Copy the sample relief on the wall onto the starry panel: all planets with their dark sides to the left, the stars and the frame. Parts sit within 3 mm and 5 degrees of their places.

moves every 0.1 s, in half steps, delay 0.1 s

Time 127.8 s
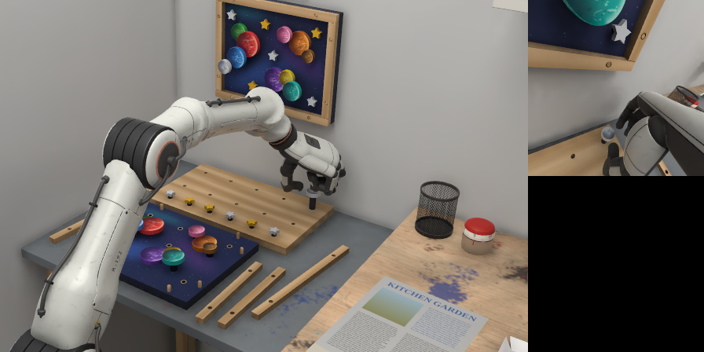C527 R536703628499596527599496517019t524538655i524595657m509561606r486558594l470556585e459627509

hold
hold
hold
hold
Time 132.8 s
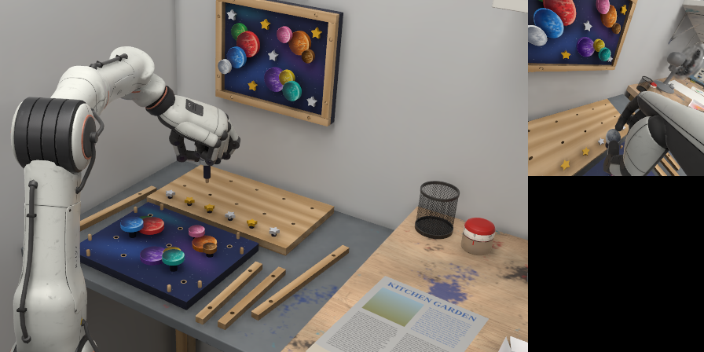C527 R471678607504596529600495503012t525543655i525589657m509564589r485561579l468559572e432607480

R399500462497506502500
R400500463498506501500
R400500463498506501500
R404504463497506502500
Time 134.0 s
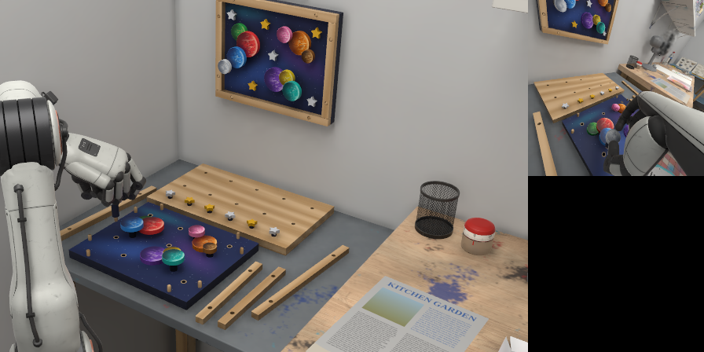C527 R427696591507596528600495491012t525543655i525589657m509564589r485561579l468559572e423607478

R500532497
R500516497500500500500
Rt501509496i502491496
Rt500506497i501494497l501501500
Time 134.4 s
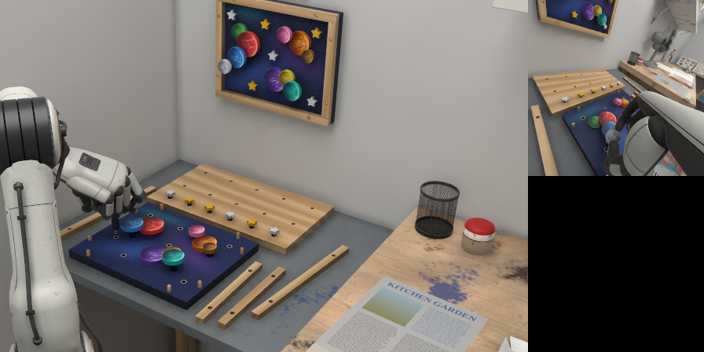C527 R426702591507596527600495491012t525543655i525589657m509564589r485561579l468559572e422608480

Rt500505498i500495498
Rl501500500
Ri501495498
hold
R503498498
hold
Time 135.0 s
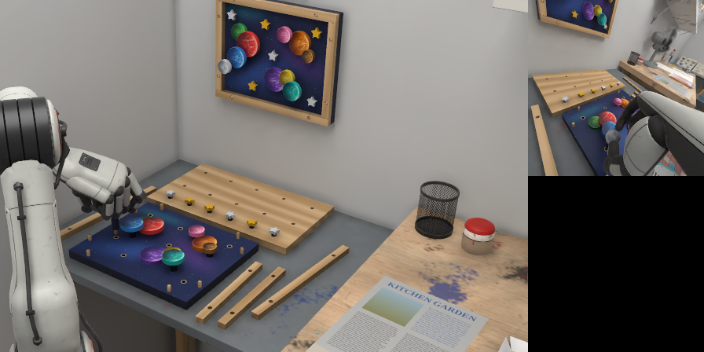C527 R426702591507596527600495491013t524542655i525589657m509564589r485561579l469559572e422608480

hold
hold
R502500499500496500500
R502502499500486500500
R502504496500484500500
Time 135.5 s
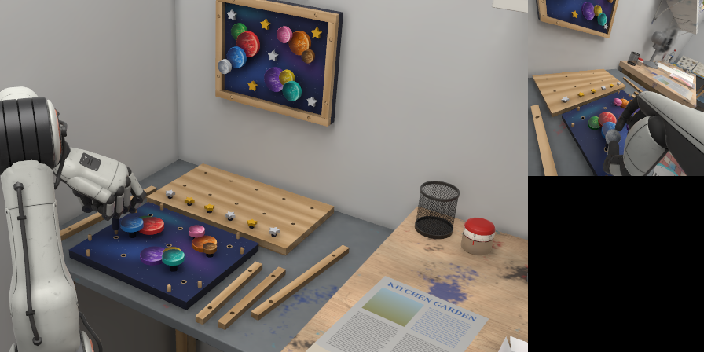C527 R427702591507596527600495492013t524542655i525589657m509564589r485561579l469559572e423608480

R502508496
R502508499t501507497i501493497
R502506499
R500502497
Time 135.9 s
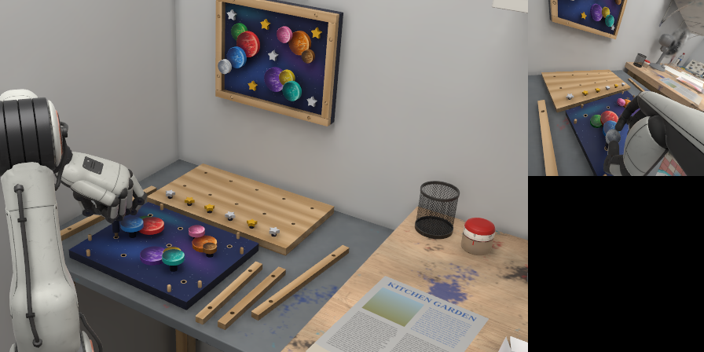C527 R427704591505596528600495499013t525542655i525589657m509564589r485561579l469559572e423607478

R500502497t500506497i501494497
R500504497t500505498i501495498
R502498499t500506498i501494498
Rt500507498i501494498
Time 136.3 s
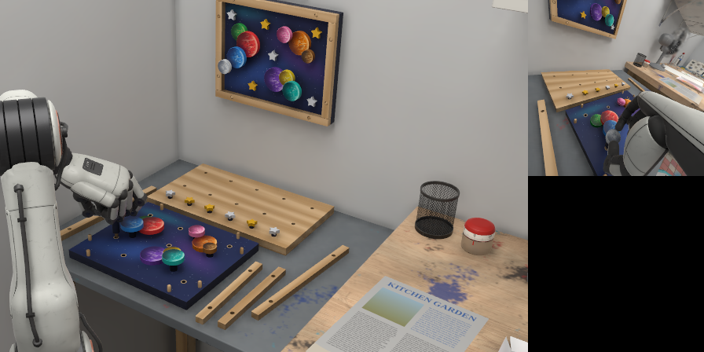C527 R427705591505596528600495499013t525542655i525589657m509564589r485561579l469559572e423607478

hold
hold
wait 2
Rt501505498i501495498
R499496498
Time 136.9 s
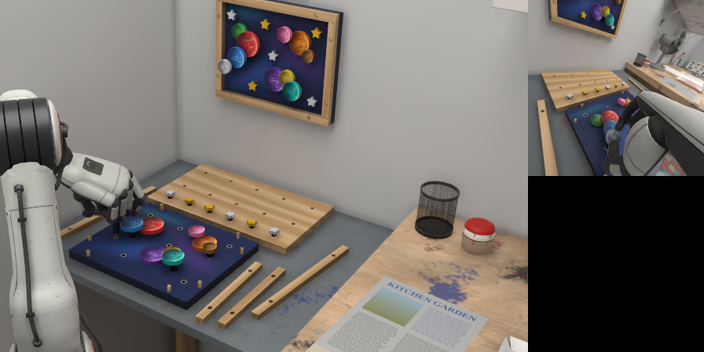C527 R427704591505596528600495499013t524542655i525589657m509564589r485561579l469559572e423607478

R497494500501500502500
R499496498t500505498
R500500497
R500502497
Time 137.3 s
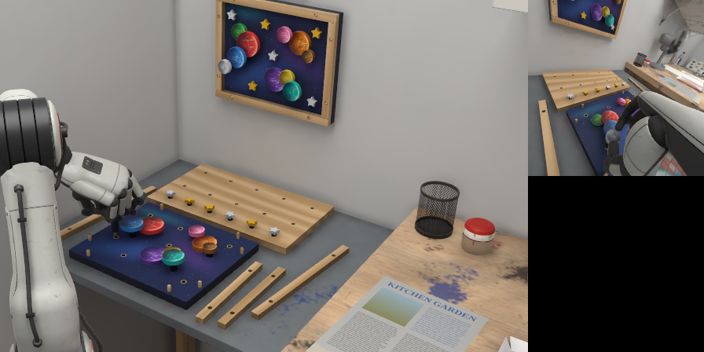C527 R426704591504596528600496499013t525542655i525589657m509564589r485561579l469559572e424607478

R502504499
R502504499
R500498497
Rt500506498i501494497
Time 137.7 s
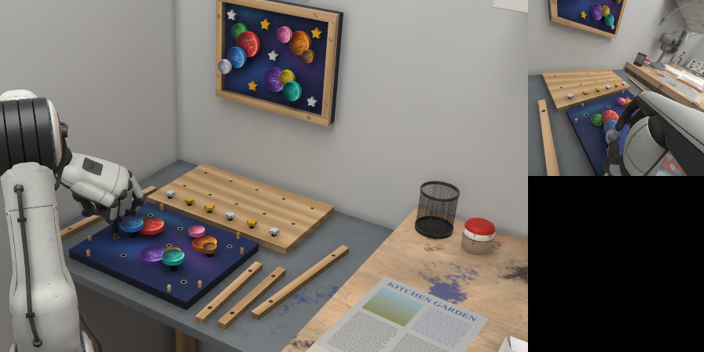C527 R426704591504596528600496499013t524542655i525589657m509564589r485561579l469559572e423607478

hold
hold
hold
hold
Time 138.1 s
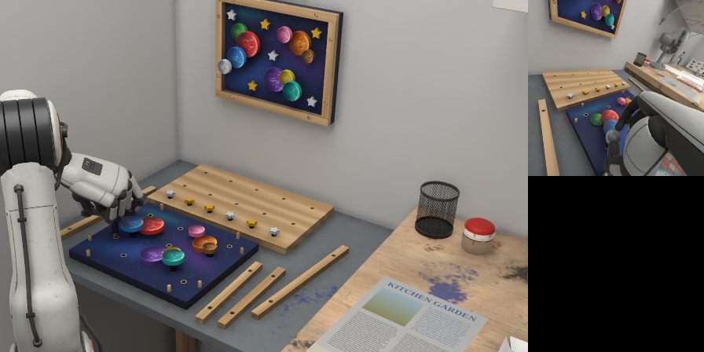C527 R426704591504596528600496499013t524542655i525589657m509564589r485561579l469559572e423607478

R502498499t500505498i501495498
R503496500
R505494504497502500500
R504496502
R502502499
hold
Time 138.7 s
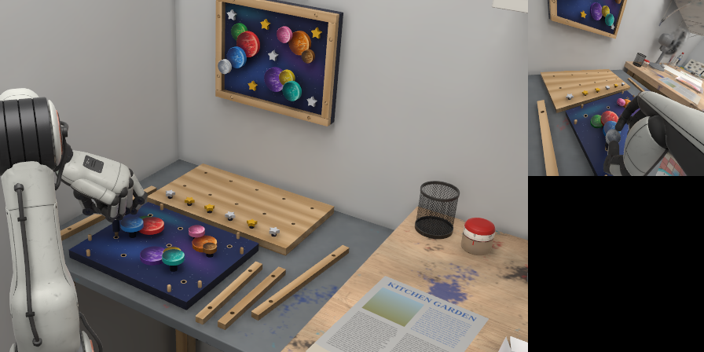C527 R427704592504596527600496498013t524542655i525589657m509564589r485561579l469559572e423608479

R502502499
R502502499
R502504499
R500498497t501506498i501494498
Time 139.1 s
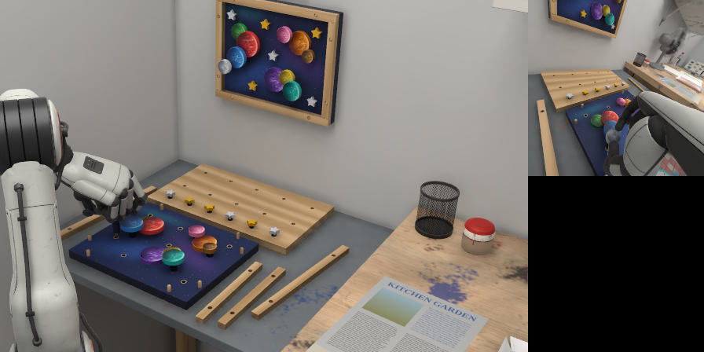C527 R427704592505596527600496499013t524542655i525589657m509564589r485561579l469559572e423608479

hold
hold
Ri501494497
hold
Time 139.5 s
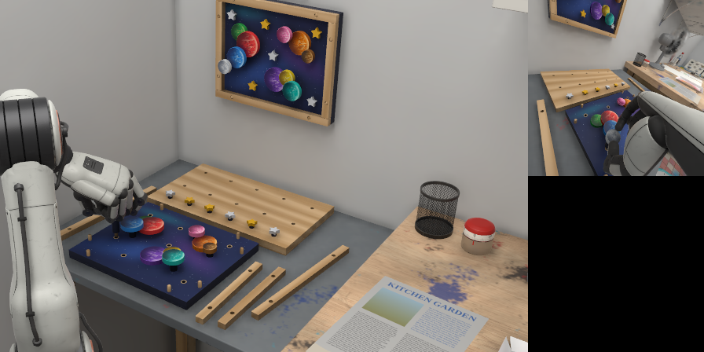C527 R427704591505596527600496499013t525542655i525589657m509564589r485561579l469559572e423608479

hold
R500498497t500505498i501495498
R501496494503500500500
R501494492
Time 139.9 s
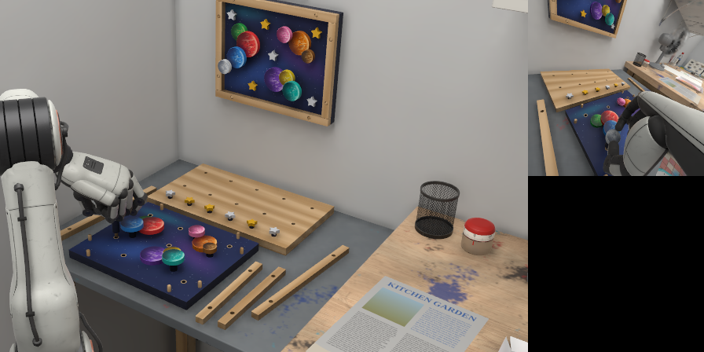C527 R427704591505596527600496498013t525542655i525589657m509564589r485561579l469559572e423608479

R501498494
R500502497
R500504497
hold
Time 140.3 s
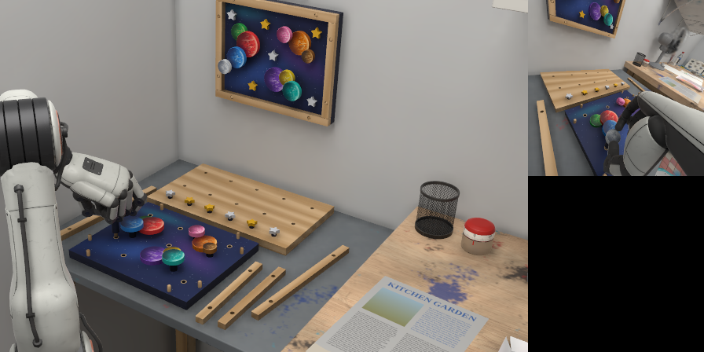C527 R427704591504596528600496498013t524542655i525589657m509564589r485561579l469559572e424607478

R502502499
R502502499
R502502499
R500504497
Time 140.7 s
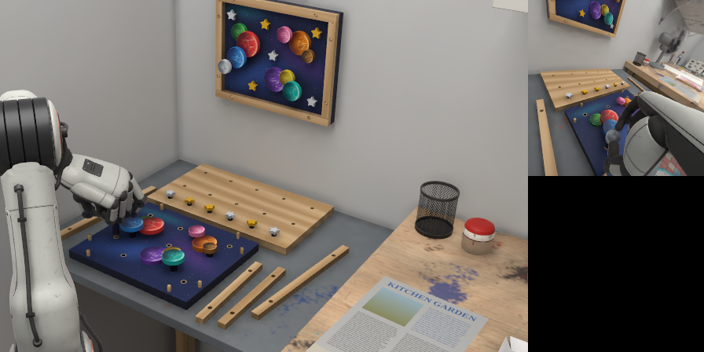C527 R427705591504596528600496498013t524542655i525589657m509564589r485561579l469559572e423607478

R500506497
R502506499
R502506499
R502506499
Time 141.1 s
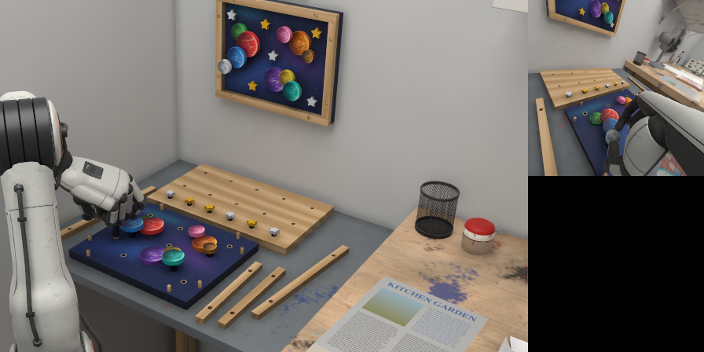C527 R427706590504596528600496498013t524542655i525589657m509564589r485561579l469559572e423607479

R500506497
R500504497
hold
hold
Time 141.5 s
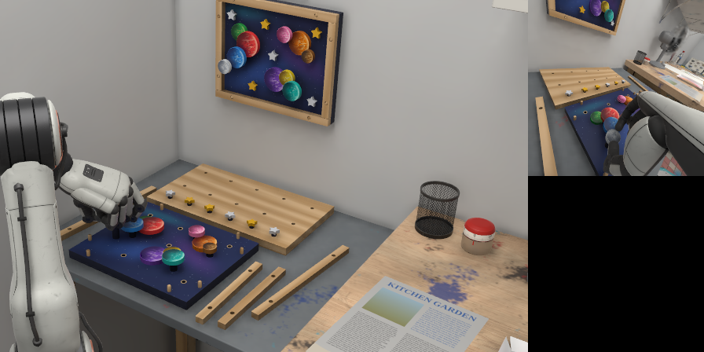C527 R427708590504596528600496498013t524542655i525589657m509564589r485561579l469559572e423608479

Rt500503499i500497499
Rt500501500i500499500
Rt500499500i500501500l500500501
Rt500498500i500502500l500500501
Rt500497500i500503500l501500500
R502500499t500496500i500503500l501500500
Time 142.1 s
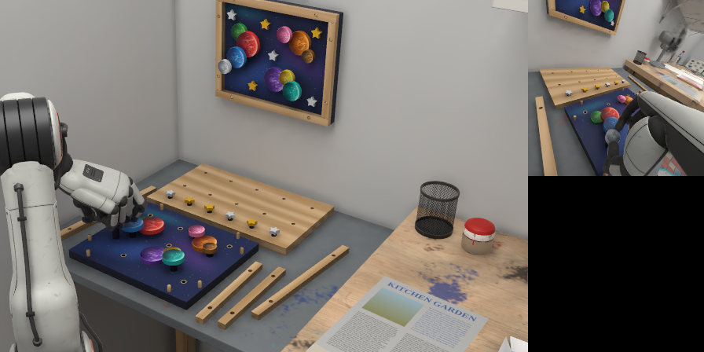C527 R427708590504596528600496498015t524541655i525590657m509564589r485561580l468559573e423608479

Ri499505500m500498507r501497504l501498505
Rm500499508r500498505l500499505
Rm500500508r500497509l501497508
Rm500500509l501499505
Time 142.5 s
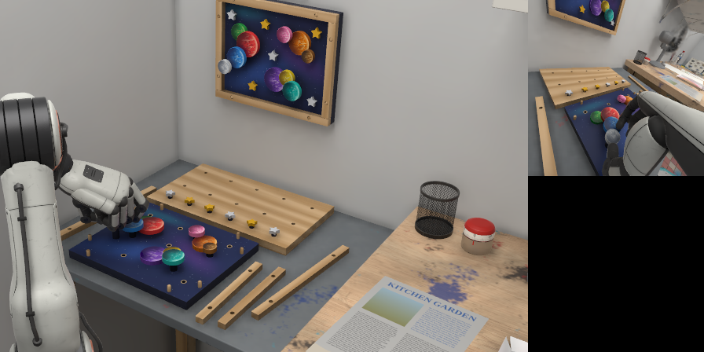C527 R427708590504596528600496498020t524537655i524595657m509562596r486559584l468558577e423608479

R502494499i500500499m500500508r500500505l501500504
R502488499r500500503l501500502
R502484499500496500500r500500503l501499503
R502482499498490501500t500501500m499500501r500500503
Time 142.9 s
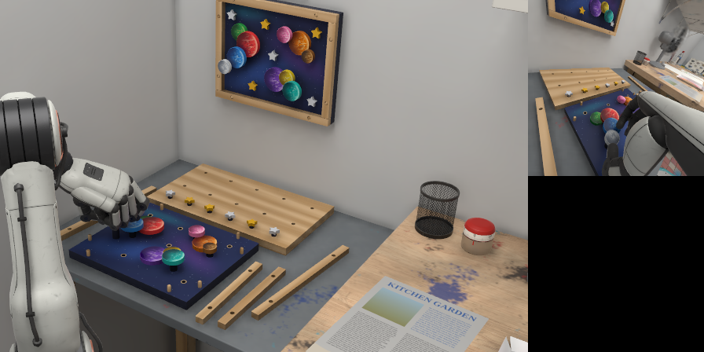C527 R427706590504596528600496500020t524537655i524595656m509562604r486557591l469556583e423607478

R502482499497482500500r500500502
R502486499497474500500
R503490500494468499500
R504492502494466499500
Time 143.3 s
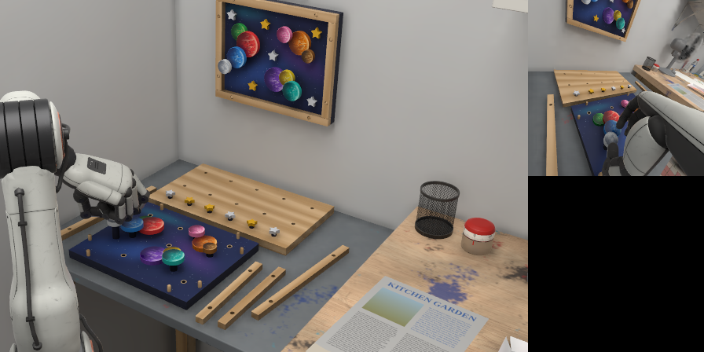C527 R427704591500597525598496518019t525538655i524596656m508562605r486557593l470555584e426606473

R503496500494468499500
R503496500497468500500
R503498500497468500500
R504498499496468498500
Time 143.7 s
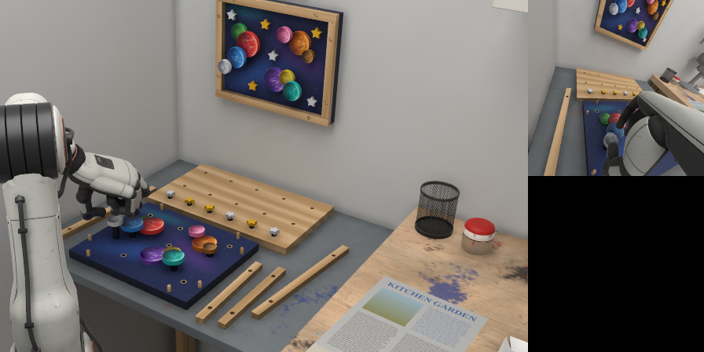C527 R427703591496598521592496539019t525538655i524596656m508562605r486557593l470555584e428605468

R503498500496468498500
R503500500496470498500
R503502500497474500500
R503504500499480498500
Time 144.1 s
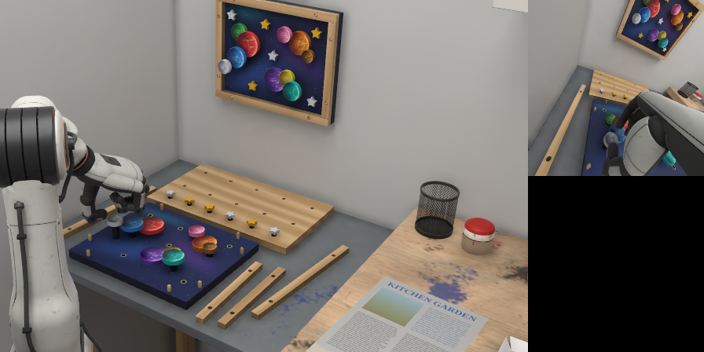C527 R427704591493598516580496560019t525538655i524596656m508562605r486557593l470555584e430604464

R502506499499484498500
R500506497500490500500
R503508498500494500500
R502516499
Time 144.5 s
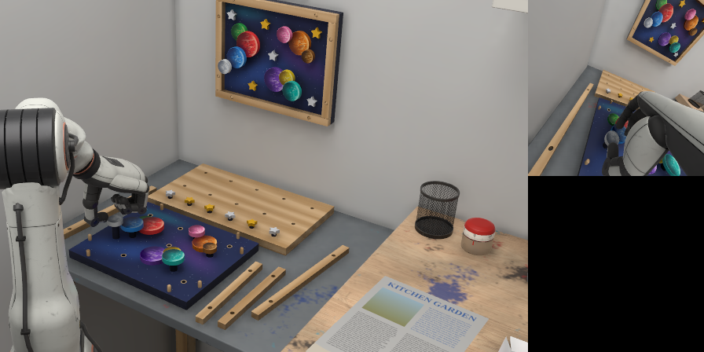C527 R427705591492599514573496568019t525538655i524596656m508562605r486557593l470555584e430604462

R502520499
R500514497
hold
hold
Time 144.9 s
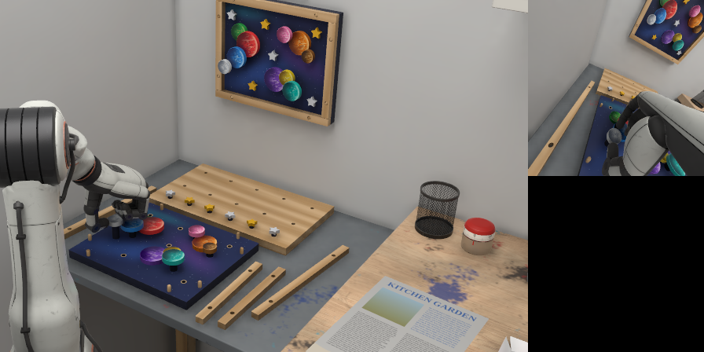C527 R427709591493599514573496569019t525538655i524596656m508562605r486557593l470555584e430604464

R502498499
Rt500504500i501495500
hold
Rt500504500
Rt500498500i499500500
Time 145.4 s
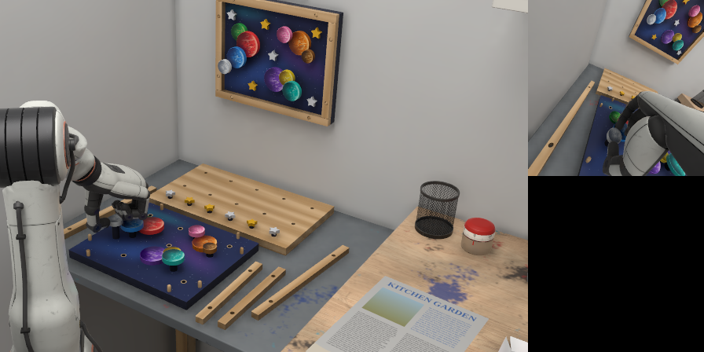C527 R427709591493599514573496568015t525541655i525592657m508562605r486557593l470555584e430604464

Rt500501498i500497498m500500499r500500499l501500499
Rt500505497i501493497m501500495r500500496l501500496
Rt501509497i502491497
Rm500500495r500500496l501501496
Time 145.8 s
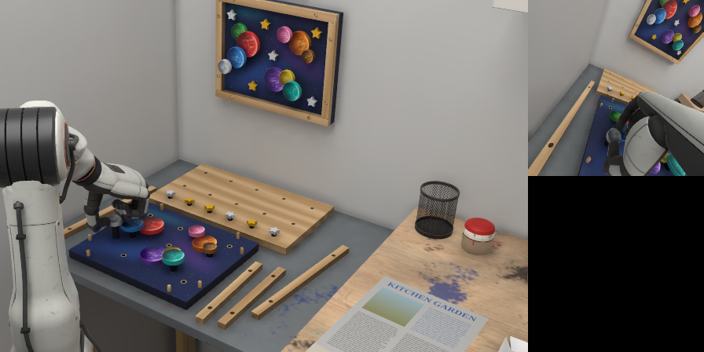C527 R427709591493599514573496568013t524542653i525589655m509562601r486557590l470556581e430604464

Rt501508498i501493498m500500496r500501496l501501496
Rt501509497i501492497m500500496r500501496
Ri501491497m500500496r500501496l500501497
Rt501509497m500500496r500501496l500501497
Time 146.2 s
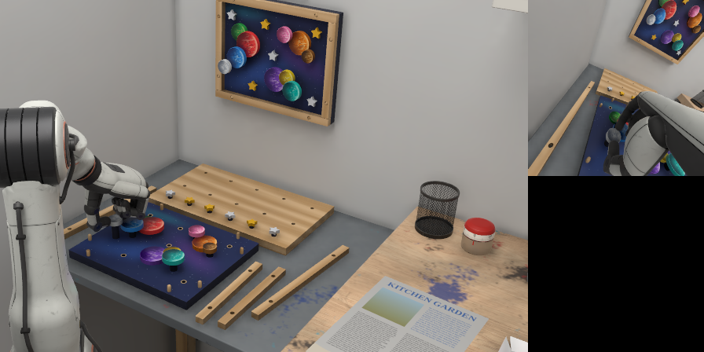C527 R427708591493599514573496568012t524542654i525590656m509562596r486558586l470557577e430604464

R502502499501502502500m500500496r500501496l500501497
R500502497501508502500m500500496r500501496l500501497
R499502498500516500500
R499502498499526498500m500502498r499502498l500501498
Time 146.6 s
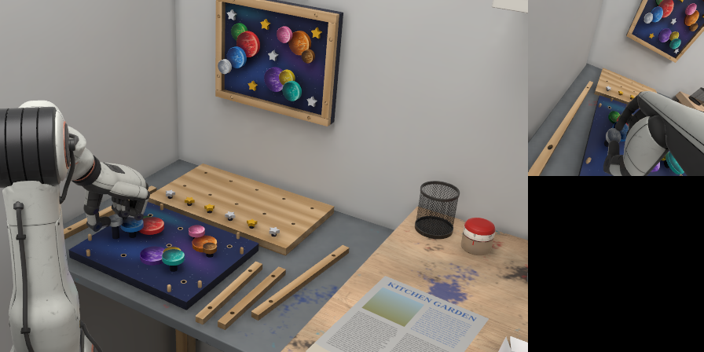C527 R427708591492599515576496565012t524542654i525589656m509562591r486559581l469558573e430604464

R499502498499534498500
R499502498500538500500
R499502498500538500500
R499502498499538498500
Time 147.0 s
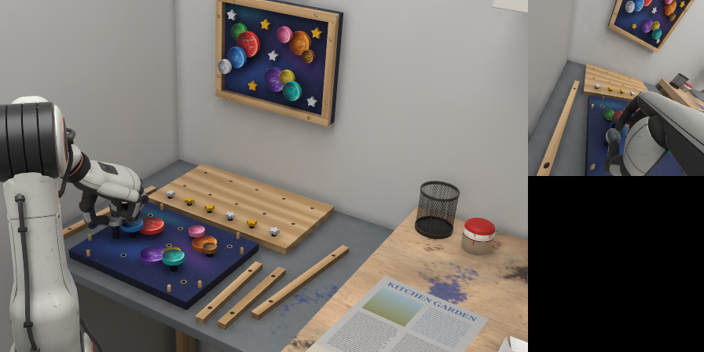C527 R427708591497599517591496541013t524542654i525589656m509564590r486560580l469559572e427605471

R497502500499538498500
R497500500500538500500
R499500498500538500500
R499500498499538498500
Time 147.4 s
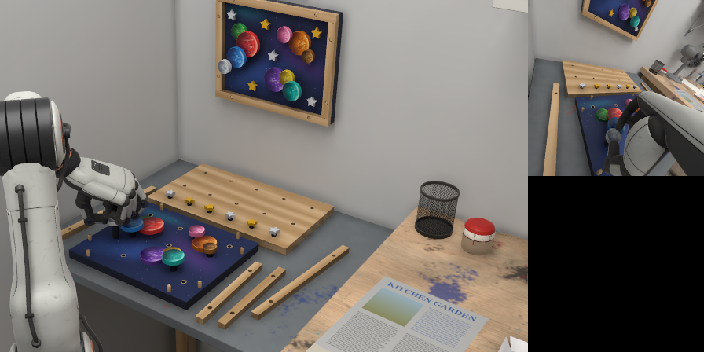C527 R427709591501598517598496517013t524542654i525589656m509564590r486560580l469559572e425607478

R499500498497534500500
R500502500498528501500
R500502500500522500500
R502502499500516500500
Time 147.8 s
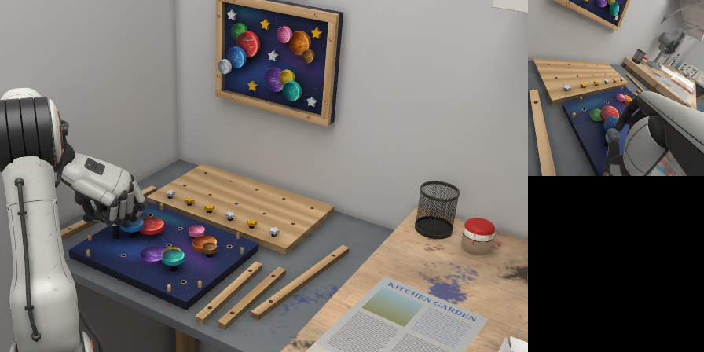C527 R427709591505599516600496494013t524542654i525589656m509564590r486560580l469559572e421610486

hold
hold
R500500497500514500500
R499500498500526500500
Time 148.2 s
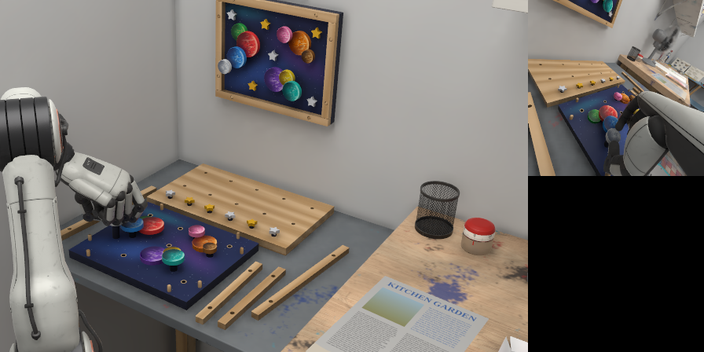C527 R427709591506599516599496488013t524542654i525589656m509564590r486560580l469559572e421611488

R500502500500518500500
Rt501507498i501494498
Rt500502499i500498499
Rt500499500i500501500
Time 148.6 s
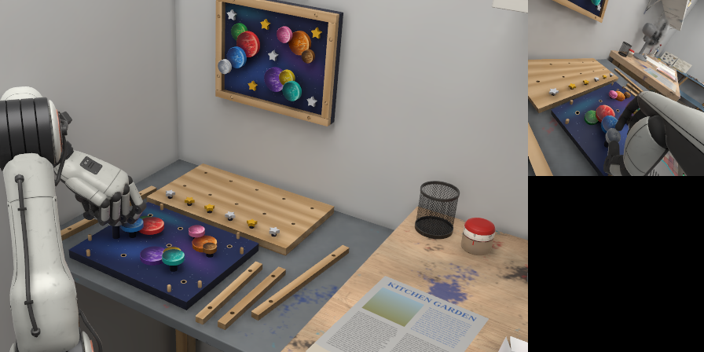C527 R427709591508599515597496477013t524542654i525589656m509564590r486560580l469559572e420612492

Rt500498500
Rt500498500i500503500
Rt500497500i500503500
Rt500496500i500504500
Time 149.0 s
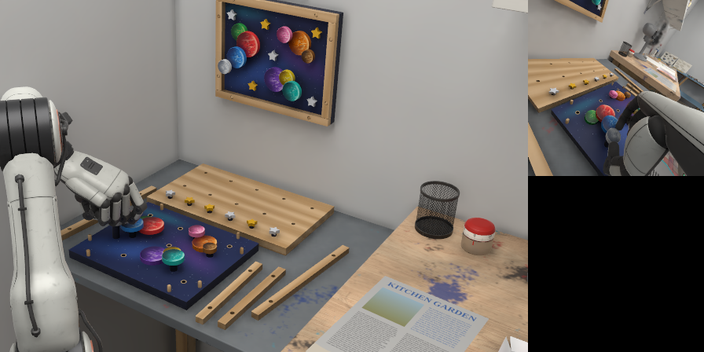C527 R427709591508599515597496477016t524540654i525591656m509564590r486560580l469559572e420613492

Rt500498500i499503500m500499502r500499501l500499501
Rm500499507r500500505l501498505
Rm500499508r500498505l501498504
R499496498m500500509r500498510l501498508
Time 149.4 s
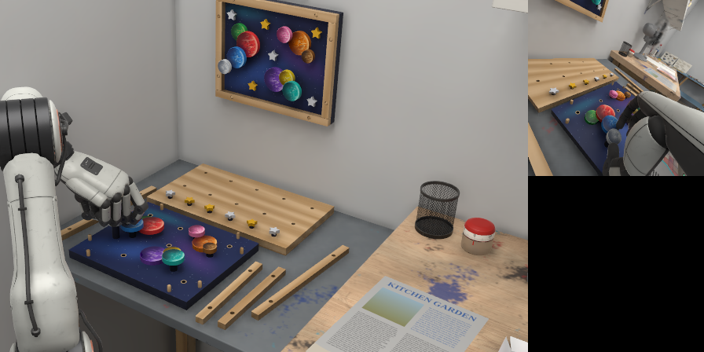C527 R427709591508599515597496477020t524538654i524595656m509563594r486560583l469557575e420613492

R500490497m500499508l500499505
R500482497498502501500m500499506r500499506l500500504
R499470488494502502500m500499504r500500503l501500502
R498462477489500505500r500500502l501500502
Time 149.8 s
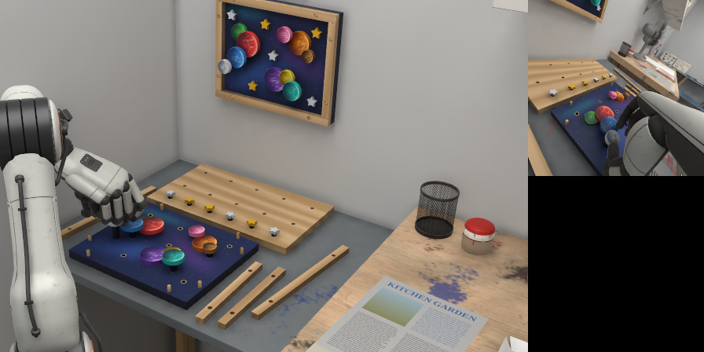C527 R426706590507599513597496476019t524538654i524595656m509562604r486557592l469556582e420612491

R495472462484500509500r500500502l501500502
R493490456483500510500l501500502
R493506466486500508500
R498510480491500504500
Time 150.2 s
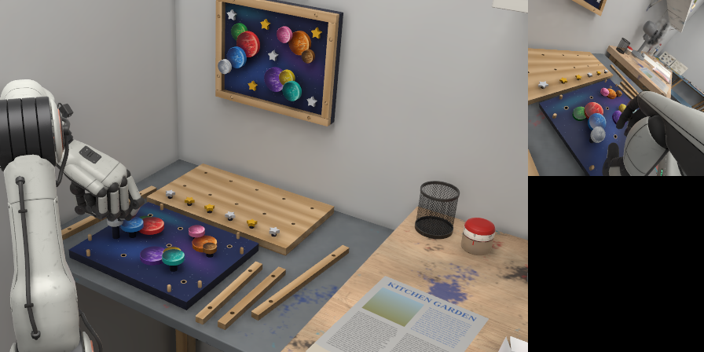C527 R425702582501600503597500477019t524538654i524595656m509561605r486557594l470556584e421611488

R500508490
hold
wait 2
Rt500499502i500502503m500500501
Rt500492511i498513514m499502516
